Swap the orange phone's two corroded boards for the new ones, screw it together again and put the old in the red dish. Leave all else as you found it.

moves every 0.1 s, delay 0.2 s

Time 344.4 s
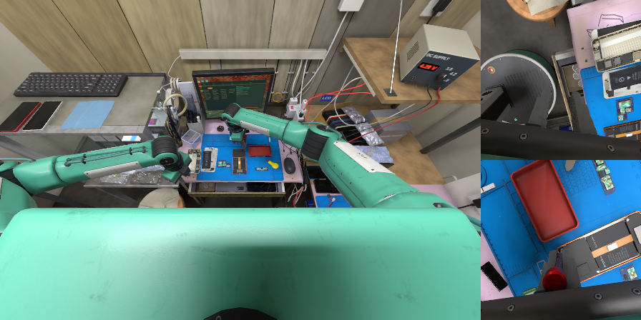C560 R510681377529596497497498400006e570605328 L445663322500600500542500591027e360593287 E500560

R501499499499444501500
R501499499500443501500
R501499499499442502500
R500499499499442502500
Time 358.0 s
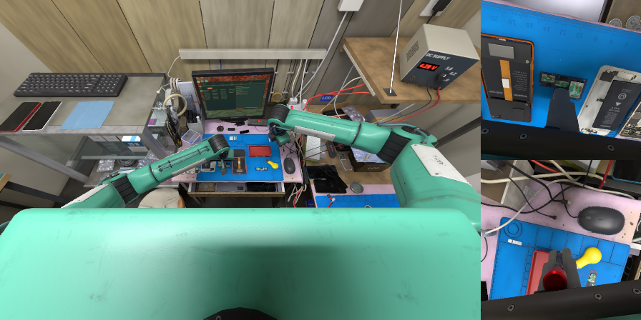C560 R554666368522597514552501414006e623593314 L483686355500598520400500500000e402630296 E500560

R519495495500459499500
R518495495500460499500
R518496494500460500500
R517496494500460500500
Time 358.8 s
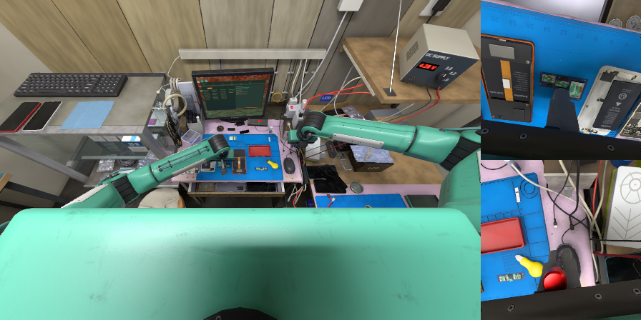C560 R569663364497597525599499515006e644579298 L483686355500598520400500500000e402630296 E500560

R504498498500490500500
hold
hold
R499499499
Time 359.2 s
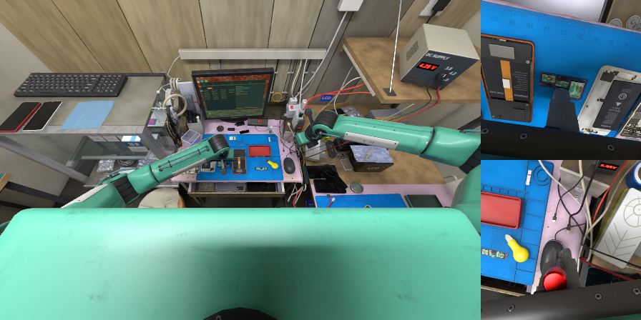C560 R573663363491597523593500537006e646577296 L483686355500598520400500500000e402630296 E500560

hold
R498499498 L499499499
L498499499
R498499499
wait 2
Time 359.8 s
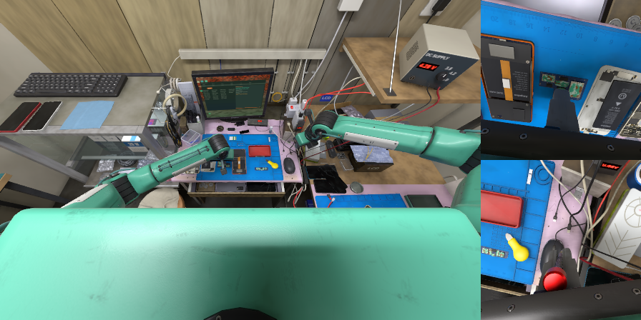C560 R572663363491597523593500537006e646577296 L482686355500598520400500500000e402630296 E500560

hold
L499505501
L499511502
L499512501
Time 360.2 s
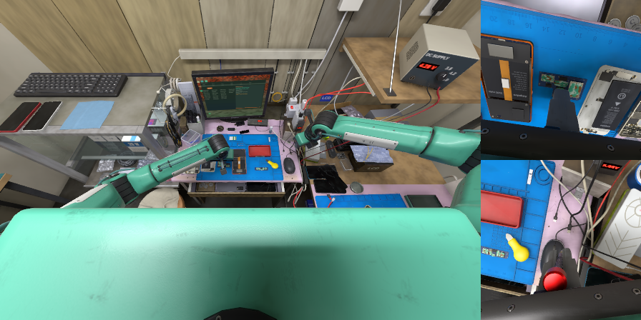C560 R572663363491597523593500537006e646577296 L482687356500598520400500500000e402630296 E500560

L500509499
L499506499
L499504499
L499502499
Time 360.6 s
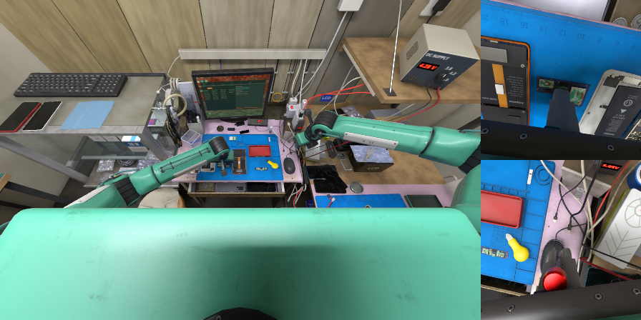C560 R572663363491597523593500537006e646577296 L482691356500598520400500500000e403631295 E500560

L500501499500500499510
L500501499500500500509
R499499499
hold
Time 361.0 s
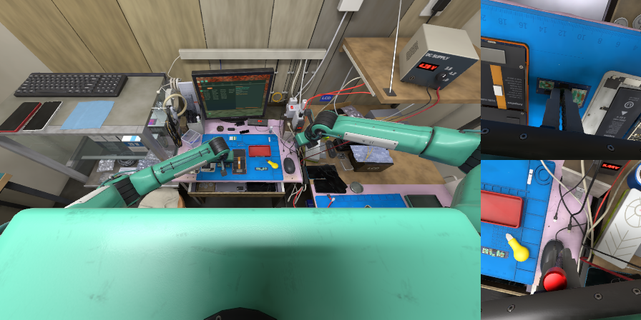C560 R572663363491597523593500537006e646577296 L482692357500598520400500500005e403631296 E500560

L500500499
L501492499
L504484500
L514482506500499500500
L526486512
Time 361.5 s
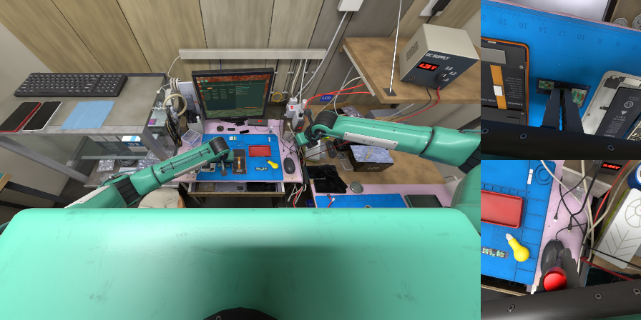C560 R572663363491597523593500537006e646577296 L483690356500598520400500500004e403631296 E500560

L536491517
L541495519500499499500e541497522
L542497519
L542498519500499500500
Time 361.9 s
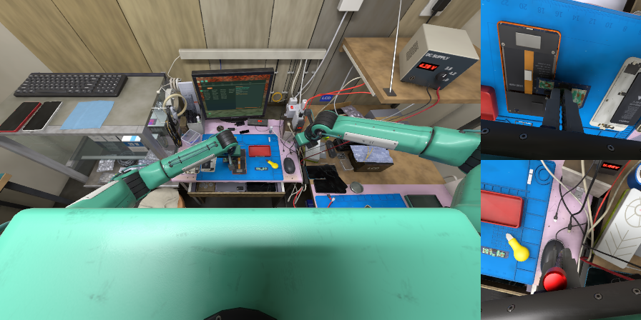C560 R572663363491597523593500537006e646577296 L495685362500598520400500499004e417630304 E500560

L543498519
L542497519
L537497517501499499500
L530498514
